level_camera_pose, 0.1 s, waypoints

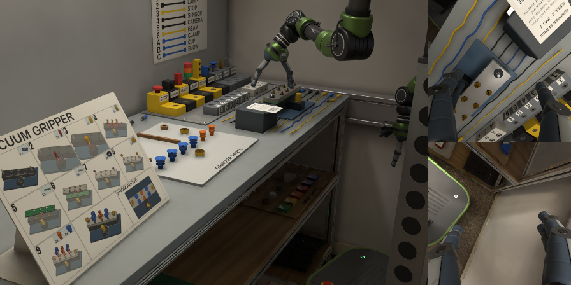R 703 719 1863, -14 87 48, -4 -49 87, 126, tips 0 -75 146, 12 74 147, -12 74 147. L 223 450 1839, -7 100 -1, -99 -7 -13, 125, tips 0 73 146, 12 -69 148, -12 -69 148. Base. Camera 1440, 0 35 94, 100 -1 0
R676680716486587548496451587126t500500500i500500500m500500500 L556613710493600499401493487125t500500500i500500500m500500500 B500500500

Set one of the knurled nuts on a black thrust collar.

R676680716485586548496451587126 L556613710492600500401492486126t500502499i500496499m500495499 B500499500
